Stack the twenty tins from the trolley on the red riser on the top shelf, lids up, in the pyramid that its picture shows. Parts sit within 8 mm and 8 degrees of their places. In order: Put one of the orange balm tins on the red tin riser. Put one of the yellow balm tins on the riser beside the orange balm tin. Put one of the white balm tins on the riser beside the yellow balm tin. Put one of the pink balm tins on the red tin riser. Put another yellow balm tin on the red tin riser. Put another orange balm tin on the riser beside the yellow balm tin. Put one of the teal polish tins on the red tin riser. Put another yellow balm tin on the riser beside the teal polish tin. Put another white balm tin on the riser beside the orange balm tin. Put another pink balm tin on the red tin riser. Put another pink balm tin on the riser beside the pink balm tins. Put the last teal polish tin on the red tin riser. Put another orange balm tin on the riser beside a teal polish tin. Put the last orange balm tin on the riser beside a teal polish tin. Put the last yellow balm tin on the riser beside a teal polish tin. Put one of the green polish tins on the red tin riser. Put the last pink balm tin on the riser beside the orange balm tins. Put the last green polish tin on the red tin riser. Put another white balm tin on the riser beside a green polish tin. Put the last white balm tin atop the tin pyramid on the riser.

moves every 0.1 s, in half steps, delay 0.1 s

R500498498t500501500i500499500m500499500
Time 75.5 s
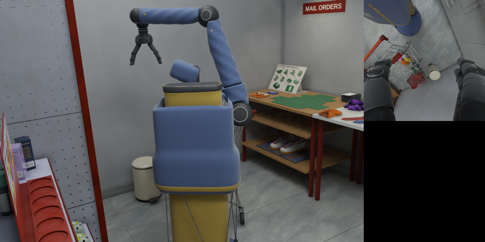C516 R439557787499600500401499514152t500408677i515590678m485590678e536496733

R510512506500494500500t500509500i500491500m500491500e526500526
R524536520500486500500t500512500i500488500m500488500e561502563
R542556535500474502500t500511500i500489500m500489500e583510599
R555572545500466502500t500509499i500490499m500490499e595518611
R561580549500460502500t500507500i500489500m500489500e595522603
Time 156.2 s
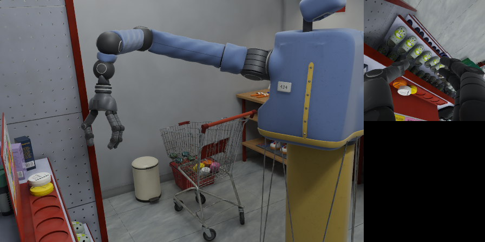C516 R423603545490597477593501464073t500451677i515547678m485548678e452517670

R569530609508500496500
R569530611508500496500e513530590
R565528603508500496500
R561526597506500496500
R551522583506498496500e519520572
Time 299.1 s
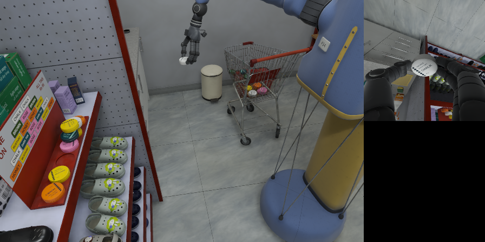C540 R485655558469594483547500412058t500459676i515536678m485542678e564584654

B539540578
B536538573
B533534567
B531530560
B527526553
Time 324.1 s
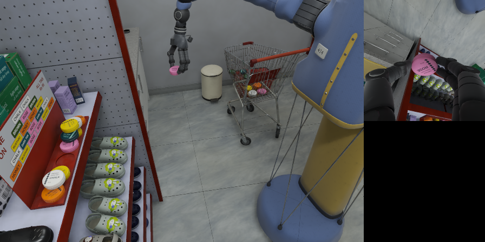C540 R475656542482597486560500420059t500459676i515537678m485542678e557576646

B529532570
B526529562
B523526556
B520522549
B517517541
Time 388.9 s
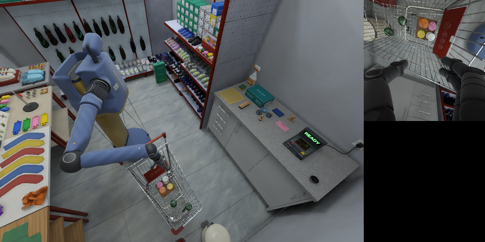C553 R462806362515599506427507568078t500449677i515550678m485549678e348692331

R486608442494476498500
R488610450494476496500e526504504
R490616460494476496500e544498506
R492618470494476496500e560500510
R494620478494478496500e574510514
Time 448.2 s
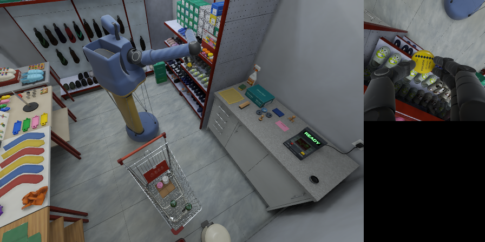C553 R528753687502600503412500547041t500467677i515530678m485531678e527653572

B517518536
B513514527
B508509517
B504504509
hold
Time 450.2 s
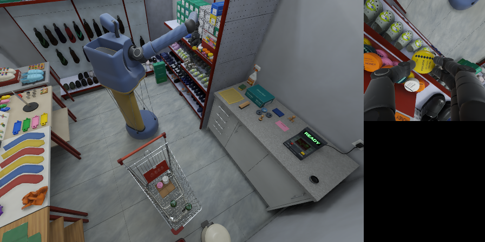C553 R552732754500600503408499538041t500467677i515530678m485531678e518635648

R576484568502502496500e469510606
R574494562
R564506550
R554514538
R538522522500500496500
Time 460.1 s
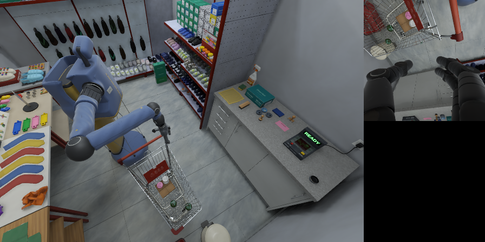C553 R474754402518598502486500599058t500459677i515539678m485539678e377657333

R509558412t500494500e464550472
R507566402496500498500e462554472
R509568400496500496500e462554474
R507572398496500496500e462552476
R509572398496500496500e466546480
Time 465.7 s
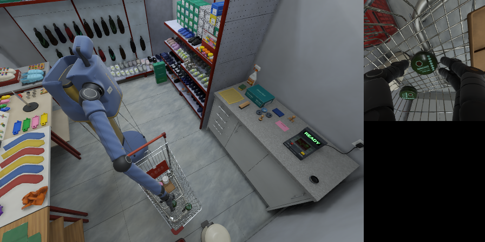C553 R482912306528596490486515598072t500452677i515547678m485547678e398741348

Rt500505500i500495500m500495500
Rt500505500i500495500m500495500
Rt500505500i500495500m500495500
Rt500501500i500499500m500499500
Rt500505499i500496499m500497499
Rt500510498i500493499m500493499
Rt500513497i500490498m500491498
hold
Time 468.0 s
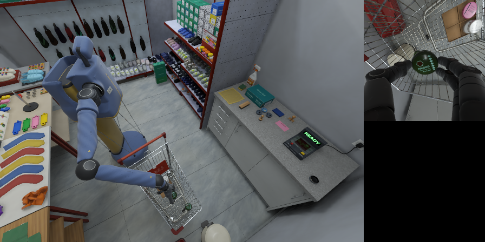C553 R483836315526596492485512598059t500459676i515540678m485540678e365699323

R490384560504500504500e476474490
R488390572504500504500
R488394582504500506500
R487400588504500506500
R487406592504498504500
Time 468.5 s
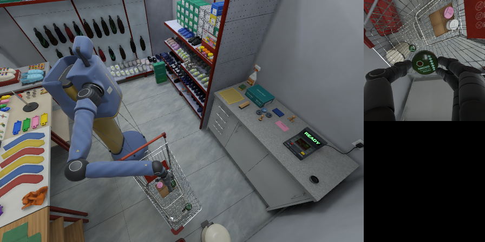C553 R481810332524597495485509598059t500459676i515540678m485540678e358695321

R487408598506498504500
R487412600506500506500
R489420594e526474510
R490432580504498504500
R490442570
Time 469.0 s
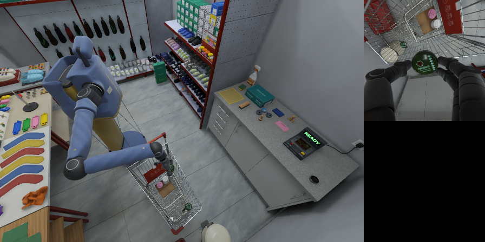C553 R478788356522598498484506599059t500459676i515540678m485540678e359691322

R488444572504500504500
R489432588504500504500
R487422604
R485422608502500504500e544464518
R487422610504498504500e548460522
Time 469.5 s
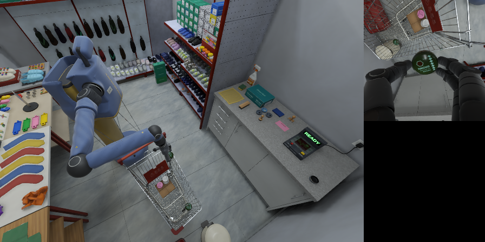C553 R475769381520598500483503599059t500459676i515540678m485540678e368683325

R487426602504498504500e546452524
R487432594504500504500e542442526
R488442580e534436526
R490458560e524446522
R494476534
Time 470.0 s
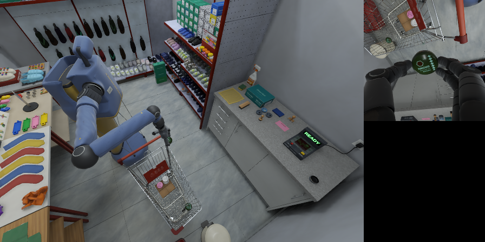C553 R473754403518598502483501599059t500459676i515540678m485540678e378668331

hold
hold
hold
hold
R496494504
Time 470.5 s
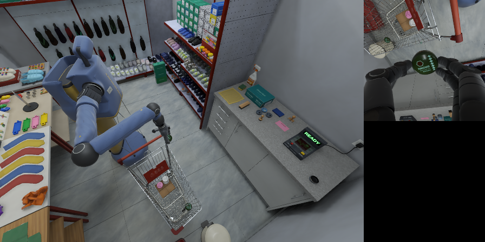C553 R473754404518598503483500599059t500459676i515540678m485540678e379667331

R496494506
R496496506
hold
hold
hold
B501500501
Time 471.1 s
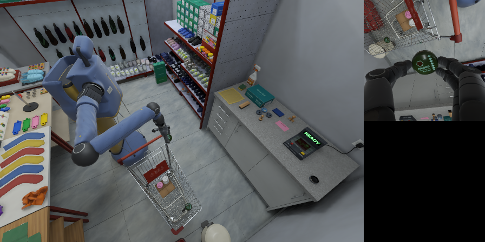C553 R473754405518598503483500599059t500459676i515540678m485540678e379667331

B504503507
B509507516
B515512527
B520516537
B525520547
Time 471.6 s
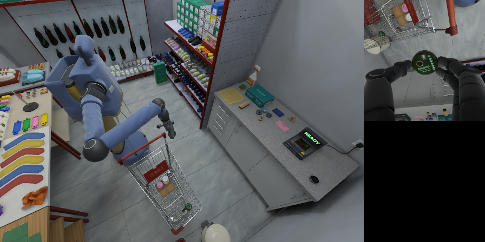C553 R484753419518598504477500597059t500459676i515540678m485540678e391667338

B530524555
B534527562
B536530568
B539533575
B541535578
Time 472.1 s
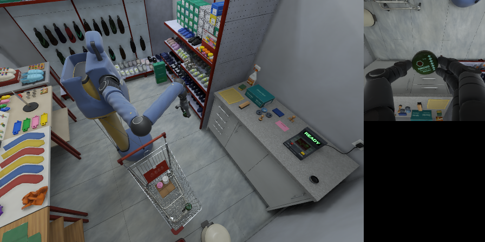C553 R519754485516598508454500589059t500459676i515540678m485540678e453667387

B543536581
B543537582
B543537581
B543536581
B540534577
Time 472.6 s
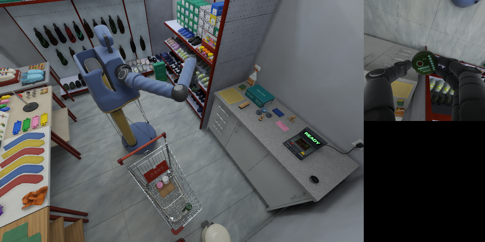C553 R538754564513598512432500573059t500459676i515540678m485540678e495667444

B538533574
B536530567
B533526560
B528522552
B523519545
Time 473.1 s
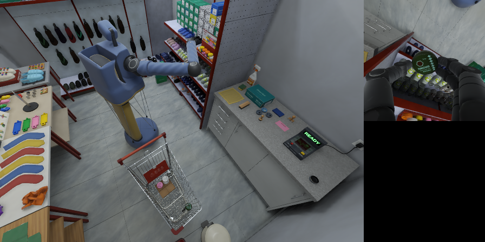C553 R535754640510598515415501553059t500459676i515540678m485540678e525667514

B518515535
B514511524
B508506514
hold
hold
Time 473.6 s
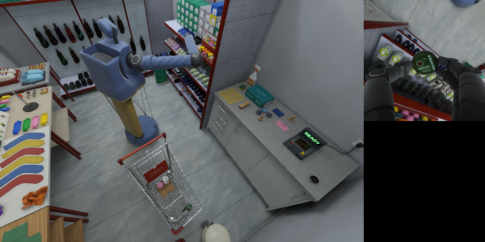C553 R529754668508598516411501545059t500459676i515540678m485540678e532667548

hold
hold
hold
hold
hold
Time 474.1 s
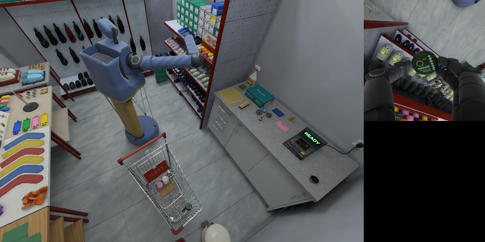C553 R529754668508598516411500545059t500459676i515540678m485540678e532667549

hold
hold
hold
hold
R510486518e498480512
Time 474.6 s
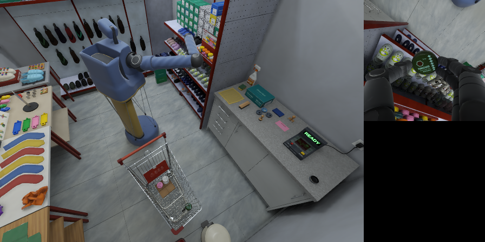C553 R529753668508598516411500545059t500459676i515540678m485540678e532667548

R526474536e498466528
R540464552500498498500e498460540
R548460560500496498500e494448550
R556456568e492446558
R562452574502498498500e494458564
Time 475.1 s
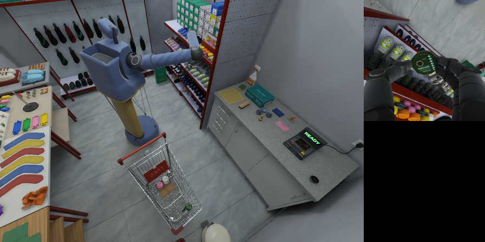C553 R541745681508598516410500543059t500459676i515540678m485540678e531654561

R566452576502496498500e494468570
R568452576502496496500e494472574
R568456576502496496500e492474578
R568460576502496496500e490478582
R572462576502496496500e489482588
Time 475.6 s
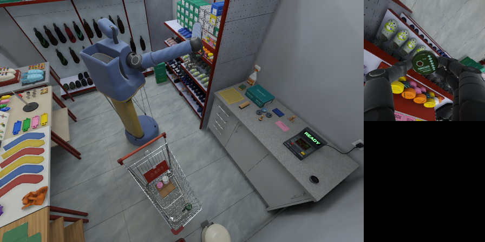C553 R558735699508598517408500540059t500459676i515540678m485540678e529646577

R574466576502496496500e487486592
R576472574502496496500e485492598
R578478572e481498606
R578484568502498496500e479506610
R574492564502498496500e477516610
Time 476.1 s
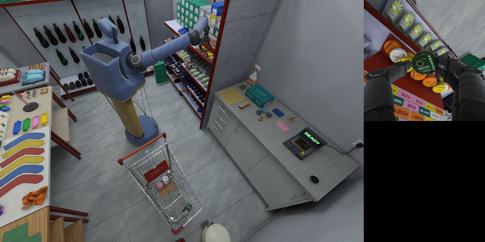C553 R580729719508598518407500537059t500459676i515540678m485540678e525641603

R564506550e479522602
R554514538e483530588
R538520524
R522524514
R508514504
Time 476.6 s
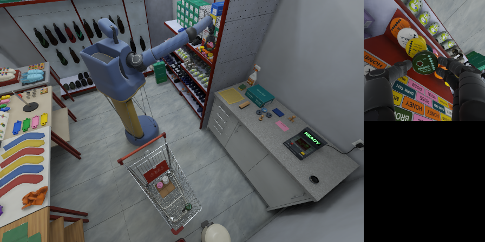C553 R596732730508598518407501536059t500459676i515540678m485540678e521645625

hold
hold
hold
hold
hold
R498498500
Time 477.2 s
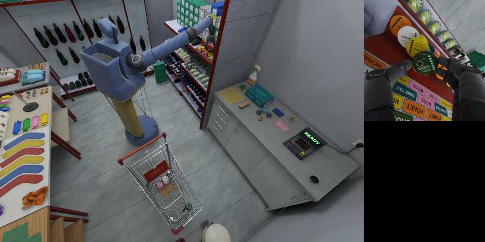C553 R596734730509598518407502537059t500459676i515540678m485540678e521647627

R496498500
R496498500500498500500
hold
hold
R494496498
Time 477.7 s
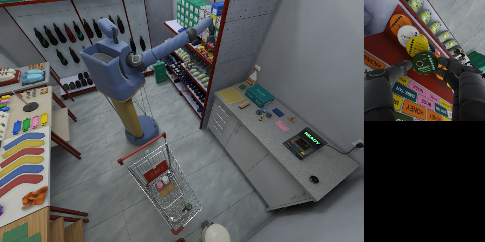C553 R597734731509598518407501536059t500459676i515540678m485540678e521647627

R494500498
R494510498
R496518500498500502500
R496520500
R496520500
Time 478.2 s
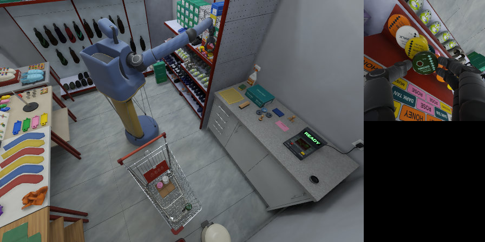C553 R597737731508598518407501536059t500459676i515540678m485540678e521649628

R496516496
R496508496
hold
hold
Rt500509498i500493499m500492498
Rt500503500i500498500m500497500
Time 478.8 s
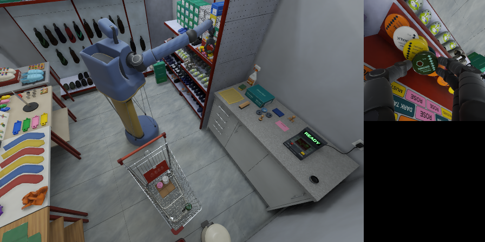C553 R597741731508598518407501536059t500459676i515540678m485540678e522651628

Rt500499500i500501500m500501500
Rt500498500i500502500m500503500
Rt500497500i500503500m500504500
Rt500496500i500504500m500504500
Rt500495500i500505500m500504500
Rt500497500
Ri500502500m500502500
hold
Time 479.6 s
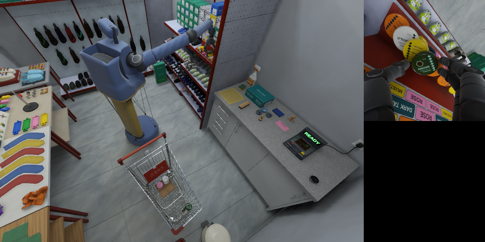C553 R597741731508598518407501536072t500452677i515547678m485546678e522651628

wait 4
R494496500
hold
hold
hold
R496478498
R494458496
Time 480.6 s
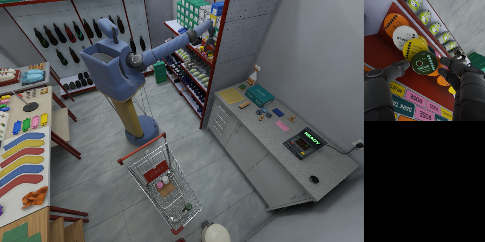C553 R597741731508598517407501536072t500452677i515547678m485546678e522651628

R482440490
R464436480
R438442464
R416458446e518470416
R408486433500500502500e523486402
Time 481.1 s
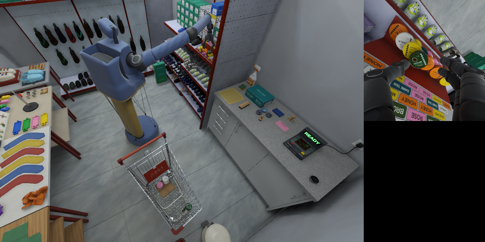C553 R587727726508598518407502536072t500452677i515547678m485546678e522643619

R406508427e525502400
R410526421498500504500e527520402
R412532419e523524406
R416538416498500504500e521530408
R418542414e519534412
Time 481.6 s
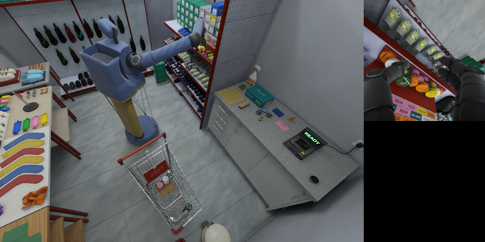C553 R564731706509598518407502536072t500452677i515547678m485546678e527642589

R420544414498500504500e516536416
R422546414e514542420
R424548414e512546422
R426548414498500504500e508544422
R430546420
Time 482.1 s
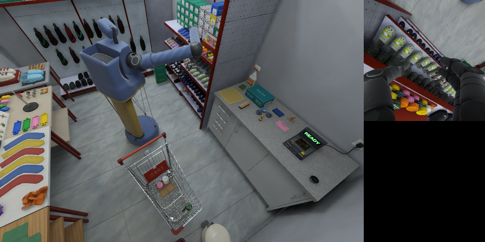C553 R542744682508598517407501536072t500452677i515547678m485546678e531653561

R434544426
R444538436
R456530450
R476516472
R490504492
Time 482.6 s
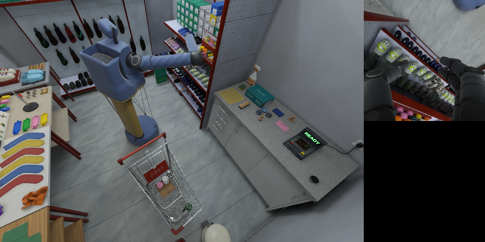C553 R529753668507598517407501536072t500452677i515547678m485546678e531662548

R496498500e498494500
Re500494502
R496496498498500500500
hold
hold
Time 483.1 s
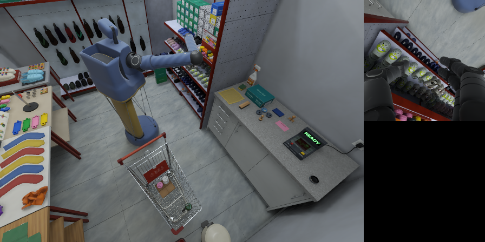C553 R529753668507599516407500536072t500452677i515547678m485546678e530661548

B497497496
B490493487
B483487477
B476482467
B469477458
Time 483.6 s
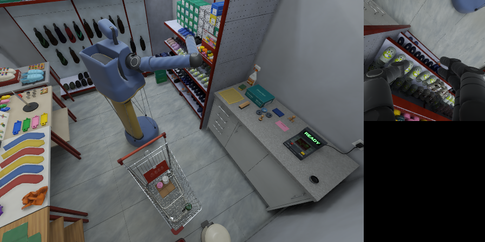C553 R532753653507599515409501540072t500452677i515547678m485546678e529661536

B463473449
B458469442
B452466435
B448464430
B445462426
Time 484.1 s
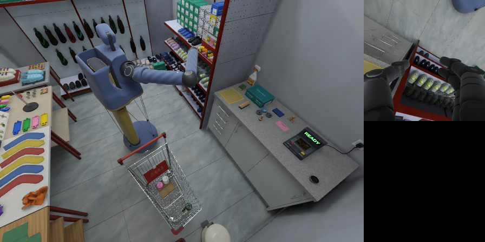C553 R540754575510599513421500561072t500452677i515547678m485546678e507661459

B442460422
B441460421
B441460421
B443460423
R498496506 B444461424
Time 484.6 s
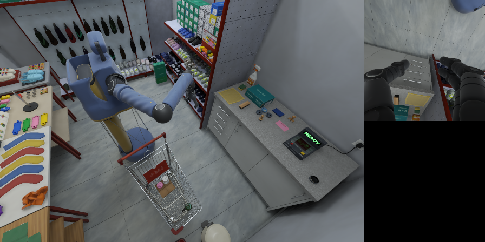C553 R523753481514599510441500581072t500452677i515547678m485546678e459661380

B446463428
B450465432
B455468439
B460472446
B466476454
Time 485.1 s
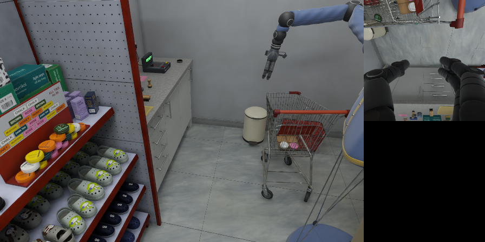C532 R649665658484598506465500406072t500452677i515547678m485546678e768572661

B473481463
B480485472
B487490482
B494495492
hold
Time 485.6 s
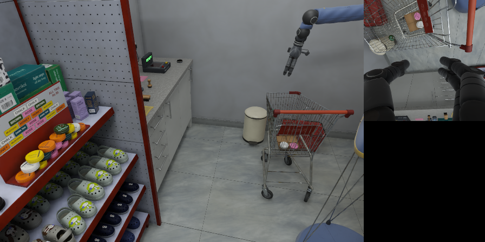C532 R679665664484598508457500410072t500452677i515547678m485546678e797572656

hold
hold
hold
hold
hold
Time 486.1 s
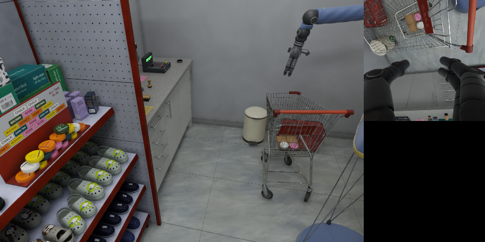C532 R678665664485599508457500410072t500452677i515547678m485546678e797573656

hold
hold
R514522506501492499500t500505500i500495500m500495500
R529548517503484497500
R543572526504476496500t500505500i500495500m500495500
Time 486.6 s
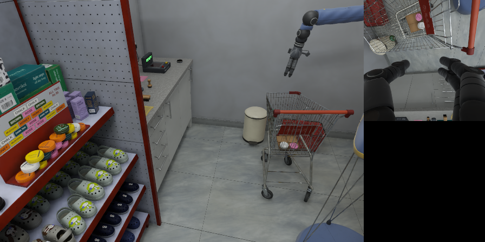C532 R681671666486599508462502408066t500455677i515544678m485544678e800576656

R550588533509468495500t500505500i500495500m500495500e537548498
R554600534509462495500t500503500i500498500m500498500e537546496
R554604534509458492500t500507499i500495499m500495499
R554608534510454490500t500502500i500498500m500498500
R551608534510450490500t500506499i500495500m500495500
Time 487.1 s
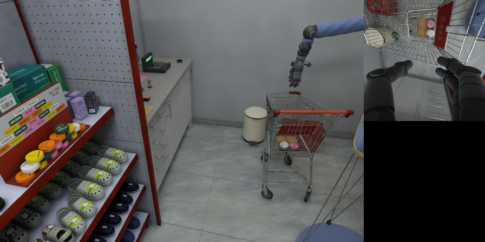C532 R693695675489599509493508401055t500461676i515539678m485539678e806585656

R551612534510448490500t500498500i500500501m500500501e516538499
R548614534510448490500i500501500m500501500e508526500
R544614533510446490500
R537614531509446489500
R532618528508446488500e467524514
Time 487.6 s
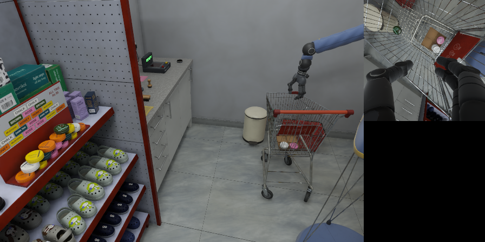C532 R707729685494599512546513412056t500460676i515538678m485538678e807595657

R525620523509446489500e451520518
R519622518507448490500e437520520
R512624516506450489500e427528522
R508622512505452490500e417538523
R505624506505454490500e412540520
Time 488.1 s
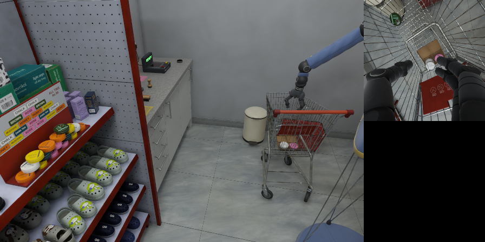C532 R712760691499599514579509440056t500460676i515539678m485539678e794599661

R501624501506458492500e407550518
R499626496504462493500e405564512
R499624493503472494500
R497624491500482497500
R499614493500490500500
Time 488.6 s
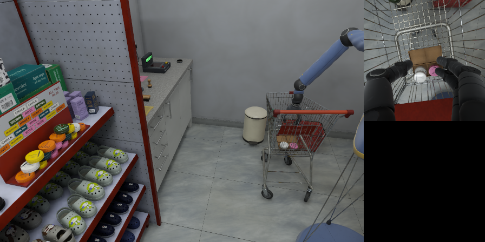C532 R713798691502599516595503470056t500460676i515539678m485539678e766618666

R499600496
R499580499
R494558500e482564489
R497528500e503542492
hold
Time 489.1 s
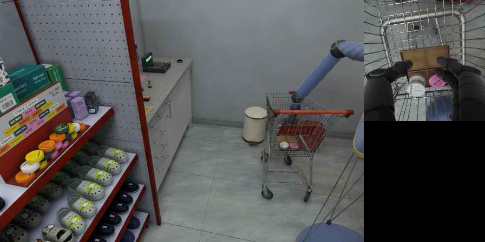C532 R713817692502599516596503472056t500460676i515539678m485539678e759633664

hold
hold
hold
hold
R500496500
R501496501
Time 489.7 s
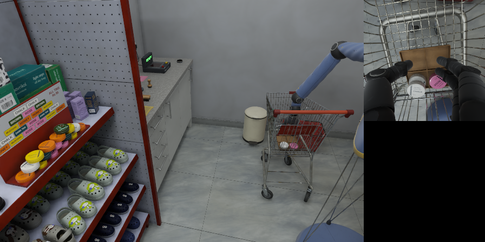C532 R713817692501599516596503472056t500460676i515539678m485539678e759633664

R501496501
hold
hold
R500510497e499524496
R500522494e509542492
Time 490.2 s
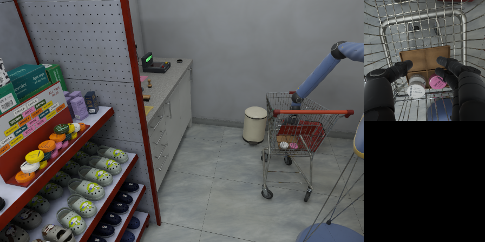C532 R713817692501599516596503472056t500460676i515539678m485539678e759633664

R502530493e512550489
R502528496503502500500e513548488
R500528497e512548486
R500528500e509548486
R501524504e505540487
